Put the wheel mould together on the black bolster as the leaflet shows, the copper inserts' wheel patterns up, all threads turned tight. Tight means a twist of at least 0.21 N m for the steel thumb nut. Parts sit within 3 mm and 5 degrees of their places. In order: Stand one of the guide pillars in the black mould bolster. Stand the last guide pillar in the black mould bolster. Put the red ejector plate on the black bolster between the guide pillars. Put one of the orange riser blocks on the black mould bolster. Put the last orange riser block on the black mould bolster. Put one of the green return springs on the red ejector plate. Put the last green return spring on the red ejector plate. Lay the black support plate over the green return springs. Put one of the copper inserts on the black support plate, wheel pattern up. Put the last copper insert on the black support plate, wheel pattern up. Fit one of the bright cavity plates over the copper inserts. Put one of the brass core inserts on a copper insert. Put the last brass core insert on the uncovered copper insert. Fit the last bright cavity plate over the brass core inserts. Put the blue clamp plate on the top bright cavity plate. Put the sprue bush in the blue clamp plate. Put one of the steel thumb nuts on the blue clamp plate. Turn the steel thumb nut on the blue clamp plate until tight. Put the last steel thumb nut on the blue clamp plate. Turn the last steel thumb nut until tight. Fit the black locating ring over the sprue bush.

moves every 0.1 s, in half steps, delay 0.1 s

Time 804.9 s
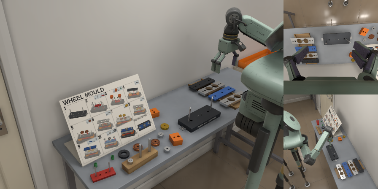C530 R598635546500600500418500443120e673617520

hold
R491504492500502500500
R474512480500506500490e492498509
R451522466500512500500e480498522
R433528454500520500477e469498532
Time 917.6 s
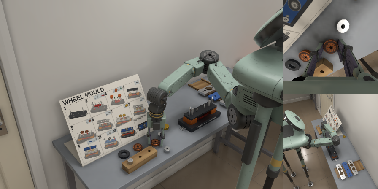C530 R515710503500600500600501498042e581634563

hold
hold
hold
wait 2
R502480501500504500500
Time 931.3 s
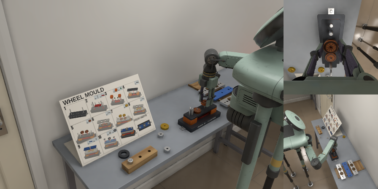C530 R583687557500600500562500422042e671635535

R500508500
R500508500
R500510500
R500510500
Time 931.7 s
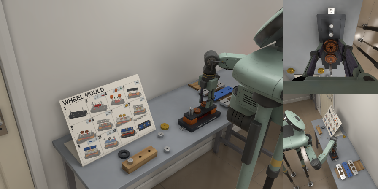C530 R583689557500600500562500422042e671636535

R500508500
R500508500
R500508500
R500510500
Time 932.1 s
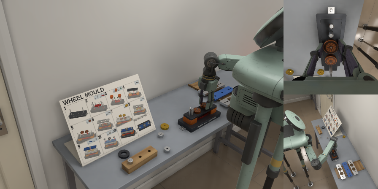C530 R583692557500600500562500422042e671637535

R500510500
R500508500
hold
hold
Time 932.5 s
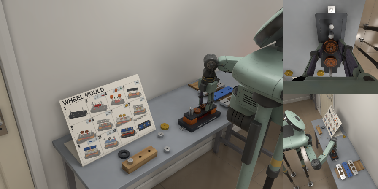C530 R583693557500600500562500422042e671637536

R500500500
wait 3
R500500500500500500510
R500500500500500500509
hold
hold
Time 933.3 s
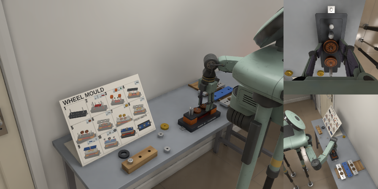C530 R583693557500600500562500422053e671637536

hold
hold
hold
hold
R502478501
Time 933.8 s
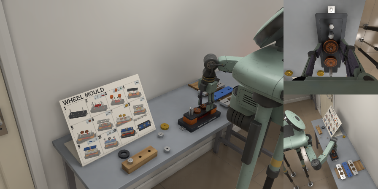C530 R583693557500600500562500422052e671637536

R510460507500500500504
R538460529
R566474554500502500509
R586490569
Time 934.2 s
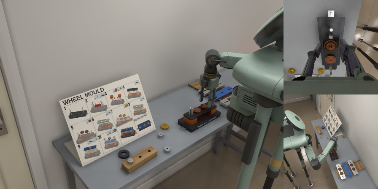C530 R586687559500600500562500422055e673635533

R589504571500500500506
R593514572e529532467
R591518572501502498506
R592518574
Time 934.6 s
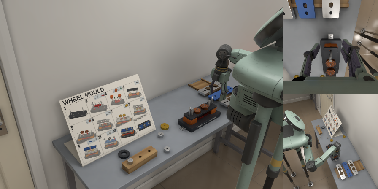C530 R607687575499600499562500421067e681641523

R590518573
R590522573
R586528569503502499500
R576532561
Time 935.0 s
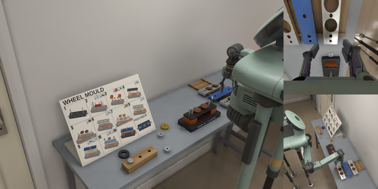C530 R626692590499600499561500421070e683645521

R562536548
R542538535
R522536520
R507522509
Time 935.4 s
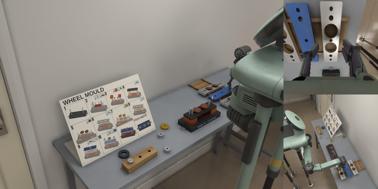C530 R637699599499600500560500420070e683649522

hold
hold
hold
R501514498
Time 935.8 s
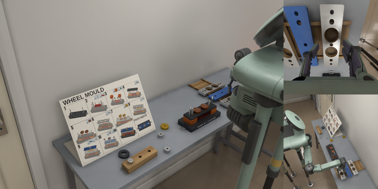C530 R638701600500600500560500420070e683649522

R500526496
R500528496e503522499
R500522500
R500514500
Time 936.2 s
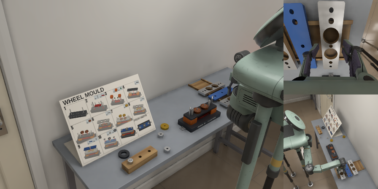C530 R638705599500600500560500420070e683651521

hold
hold
R500500500500500500478
hold
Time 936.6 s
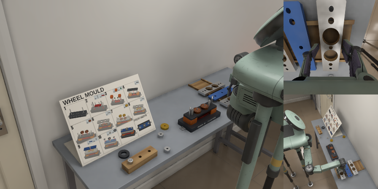C530 R638706599500600500560500420070e683653521

hold
hold
hold
hold
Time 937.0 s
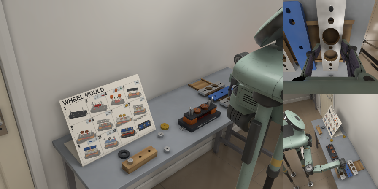C530 R638707599500600500560500420058e683653521

hold
hold
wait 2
R500490500
R500480500
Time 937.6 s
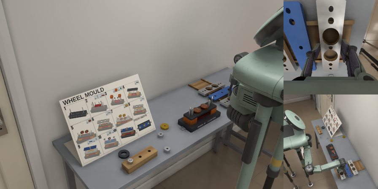C530 R638706599500600500560500420058e683653521

R500468500
R500458500
R500438500
R498422499
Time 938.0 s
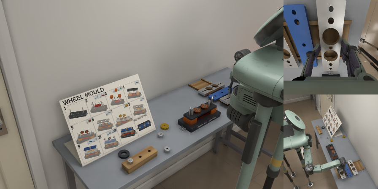C530 R638701599500600500560500420058e683650521

R487408490
R471408477e489426495
R446424458e493430486
R428444443e493450491
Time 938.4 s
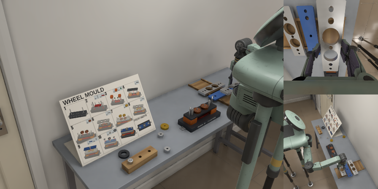C530 R632682595500600500560500420058e681636520

R419462435500498500500e493468497
R417468434
R416474432
R414474431499498502500
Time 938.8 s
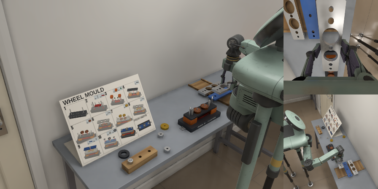C530 R615676581500600501561500421058e680630520

R416476432
R415476433
R412476432e472484534
R412478432498498499500e469488541
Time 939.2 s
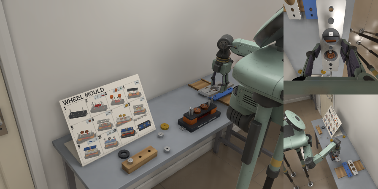C530 R597672567500600501561500421058e675625524

R413484433
R420492438499498502500
R433510448
R451526462
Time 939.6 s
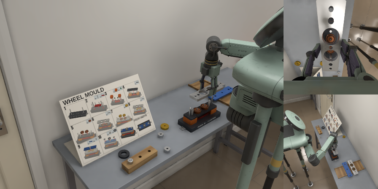C530 R581672554500600501562500422058e667620531

R474534480
R492532494
R498520499
hold
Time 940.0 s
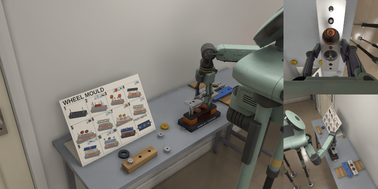C530 R577679552500600500562500422058e666620533

hold
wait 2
R502498501
R502504501498498499500
R503506499
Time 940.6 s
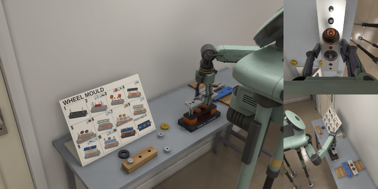C530 R577679552500600500562500422058e666621534

R500506500500500500500
R500506500
R500506500
R501504498
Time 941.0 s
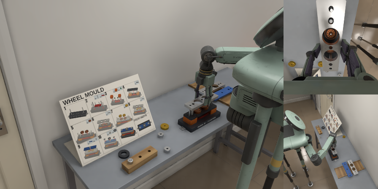C530 R577682552500600500563500422058e666622534

R501504498
R500506500
R500506500
R500506500
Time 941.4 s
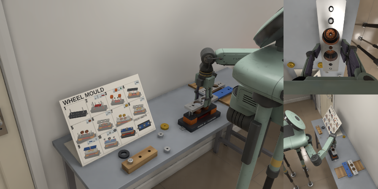C530 R577684552500600500563500422058e666623535

R500504500
R500504500
R501506498
R501506498
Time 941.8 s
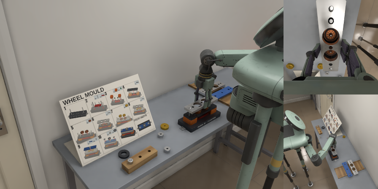C530 R577686552500600500563500422058e666624535

R500506500
R500504500
R500504500
R500504500
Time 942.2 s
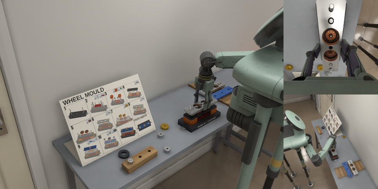C530 R577689552500600500563500422058e666624535

R500504500
Re500508504
R500498500
hold
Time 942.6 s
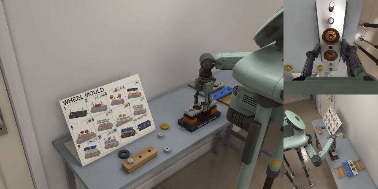C530 R577690552500600500563500422058e666625536

hold
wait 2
R501498498
R501504498
R500506500
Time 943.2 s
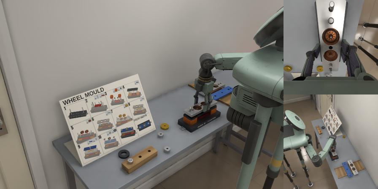C530 R577691552500600500563500422058e666626536

R500504500
R500504500
R500502500
hold
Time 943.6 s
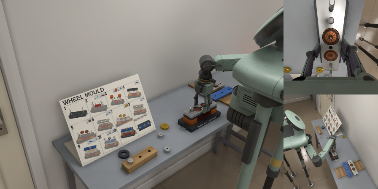C530 R577693552500600500563500422058e666627537

R500496500
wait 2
R501502498500500500510
R501502498500500500508
hold
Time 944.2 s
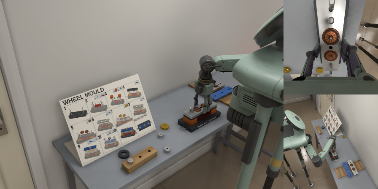C530 R577694552500600500563500422062e666627537

R500500500
hold
hold
R500478500
R498456499
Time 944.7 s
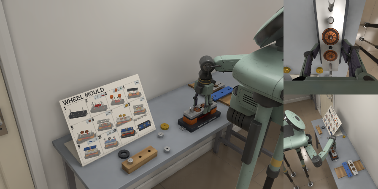C530 R577693552500600500563500422066e666626536

R486434496500494500500
R470424489500488500496e473474512
R440440479500482500500e441500551
R411468469500474500491e417506573
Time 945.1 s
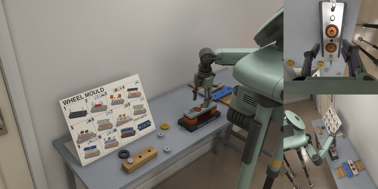C530 R573680550500600500567500426065e661623540

R394488463498468499500e396494575
R393498461500466500500e389484561
R393502461500466500500e383508565
R395508462500466500500e379528564
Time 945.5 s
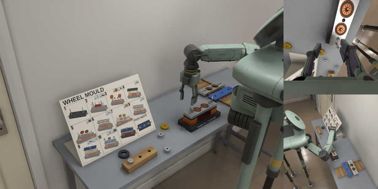C530 R552677543500600500582500442057e638622554

R396520464499470502500e381526549
R402532465499472502500e393514532
R430558475501480503500e423524523
R462584486501488503500e457538519
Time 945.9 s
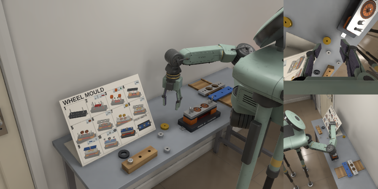C530 R531682536501600500592499461057e616626562

R487592495
R498580499
R502564501
R502548501
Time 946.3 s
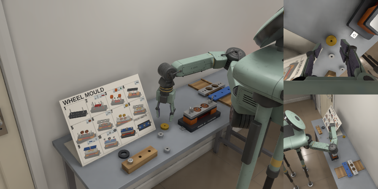C530 R528699535500600500593500464057e613634565

R500526500
hold
hold
hold
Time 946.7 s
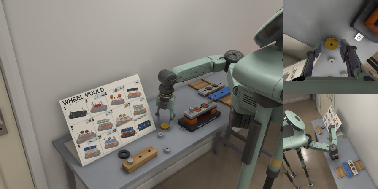C530 R528704535500600500593500464057e613635565

R503512499
R503524497
R503528497
R501524498
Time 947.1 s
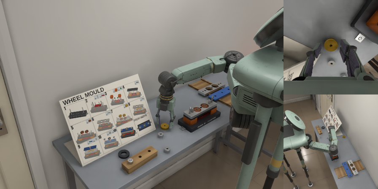C530 R529708534500600500593500464057e613637566

R500514500
hold
hold
R500500500500500500477
hold
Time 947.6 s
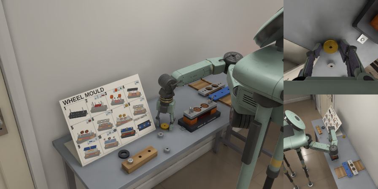C530 R529710534500600500593500464057e613638566

hold
hold
hold
hold
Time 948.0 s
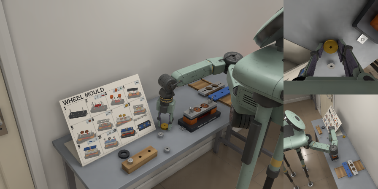C530 R529710534500600500593500464042e613638566

hold
hold
hold
hold
R500480500
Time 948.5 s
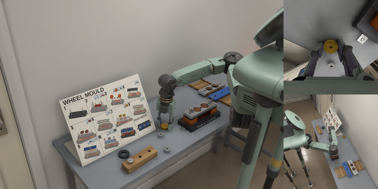C530 R529710534500600500593500464042e613638566

R500458500
R500430500
R502412501
R514400504500506500500e522460485
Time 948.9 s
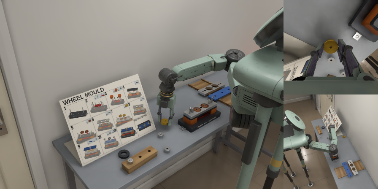C530 R529697534500600500593500464042e614631564

R531406509500514500500
R558422518500522500500
R578440527499528497500
R591454530499534497500
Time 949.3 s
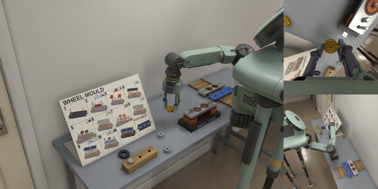C530 R539680537499600500587501451042e627625559

R596460530500536500500e607494459
R600466530500536500500e605504453
R600474532499534497500
R595492532499532497500
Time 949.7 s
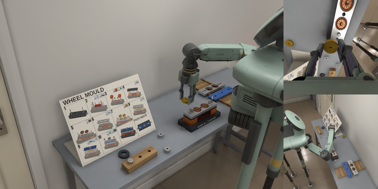C530 R560673544499600500572501431042e649625549

R586512528501526498500
R556540517500516500500
R521558507
R502558501501502498500
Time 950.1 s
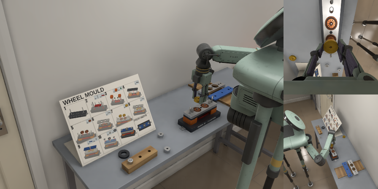C530 R572680547499600500563500422042e662630542

R498542499
R501522498e500516504
hold
hold
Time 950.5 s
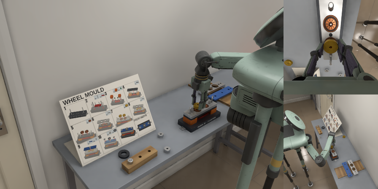C530 R572686547500600501563500422042e662633543

hold
hold
R500504500
R500508500
R500508500
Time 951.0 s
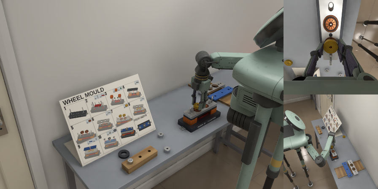C530 R572686547500600501563500422042e662633543

R500508500
R498508499
R498508499
R500510500
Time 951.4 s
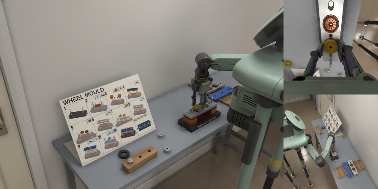C530 R572688547500600501563500422042e662634544

R500508500
R500504500
hold
hold
R500502500500500500510
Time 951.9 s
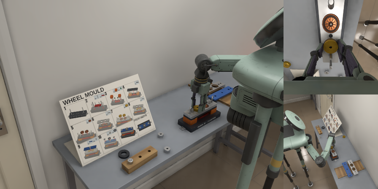C530 R572690547500600501563500422042e662634544

hold
hold
hold
hold
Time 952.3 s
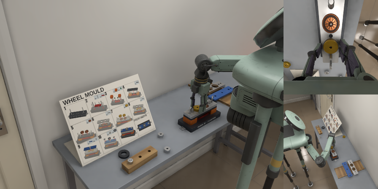C530 R572690547500600501563500422052e662634544

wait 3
R500478500
R499454502
R489430506499500502500
R472426510497500501500
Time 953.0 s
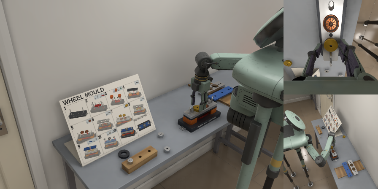C530 R571684547500600501563501422052e661630543

R439454522497500501500
R408492532497500503503e416486555
R392520539496500505500e404502561
R392528539496500505503e405510555
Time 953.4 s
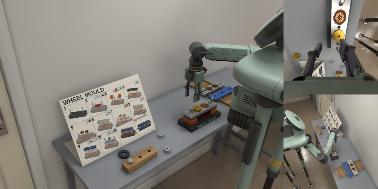C530 R557676553498600498563500422055e645626553

R397532537498500506500
R395534538498500506500
R394538540498500506500
R395538538498500506500
